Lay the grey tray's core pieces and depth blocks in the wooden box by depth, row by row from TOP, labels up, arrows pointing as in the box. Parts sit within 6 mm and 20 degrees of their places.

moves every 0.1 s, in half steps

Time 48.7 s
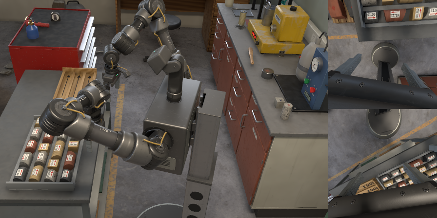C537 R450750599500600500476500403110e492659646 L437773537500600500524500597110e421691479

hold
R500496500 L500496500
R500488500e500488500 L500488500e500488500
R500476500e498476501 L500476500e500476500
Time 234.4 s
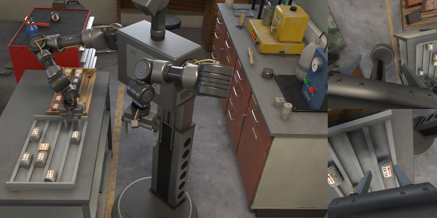C537 R397806598500600500600500504059e357713641 L489725493500600500408500539110e544640469

R523520452
R511514480
hold
hold
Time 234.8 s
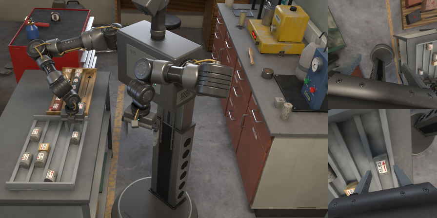C537 R399808594500600500600500504059e358716632 L489725494500600500408500539110e545640469

hold
hold
R499516499
R499534499
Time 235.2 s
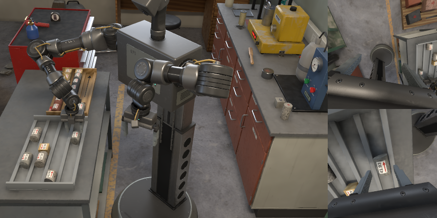C537 R399811594500600500600500504059e358716633 L489725493500600500408500539110e545640469

R499548501e507526501
R499552501
R499544501500498500500
R500532500
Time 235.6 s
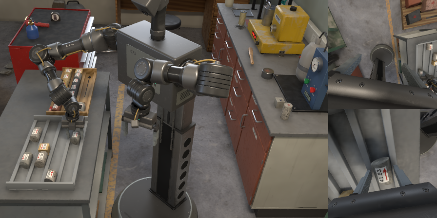C537 R399819594500600500600500504059e360722633 L489725494500600500408500539110e545641469

hold
R500506500
R500500500
R500500500500500500470
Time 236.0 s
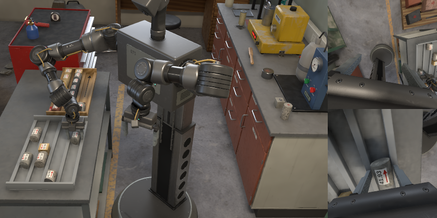C537 R399821594500600500600500505059e360723633 L489725493500600500408500539110e545641469

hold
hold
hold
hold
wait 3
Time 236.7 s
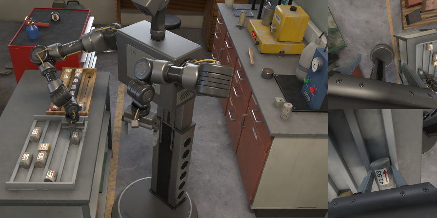C537 R399821594500600500600500505047e360723633 L489725493500600500408500539110e545641469

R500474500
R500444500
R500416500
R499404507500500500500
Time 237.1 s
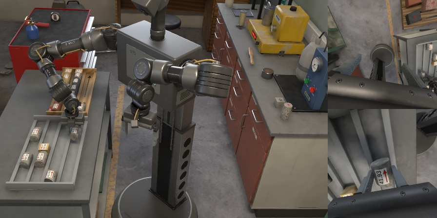C537 R399812594500600500600500505048e359718633 L489725493500600500408500539110e545641469

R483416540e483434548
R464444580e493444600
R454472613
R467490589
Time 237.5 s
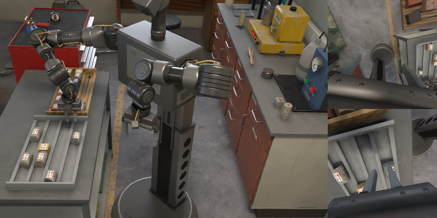C537 R393799607500600500600500505029e357707651 L489725493500600500408500539110e545641469

R487498544
hold
hold
R501518496501500501530
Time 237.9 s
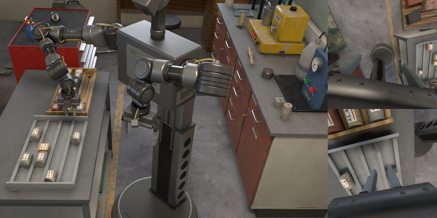C537 R391799613500600500600500505029e358706658 L489725493500600500408500539110e545640469

R501534496501500501500
R513528470
R526512435
R533506411
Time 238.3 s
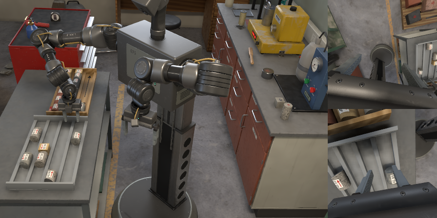C537 R394804607500600500600500505059e357710648 L489725494500600500408500539110e545640469

R534510410
R527518434
R516524465500502500500
R504518490
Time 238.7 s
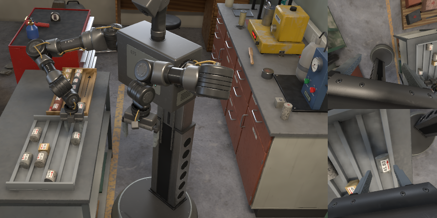C537 R399807593500600501600500504059e358715631 L490725493500600500408500539110e545640469

hold
hold
R500500497
hold
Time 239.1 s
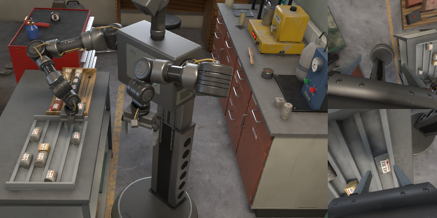C537 R399808593500600500600500504059e358716630 L489725494500600500408500539110e545640469

R501504499500500503500
R504510501500500506500
R504522501499500507500e507514479
R506534500500500508500
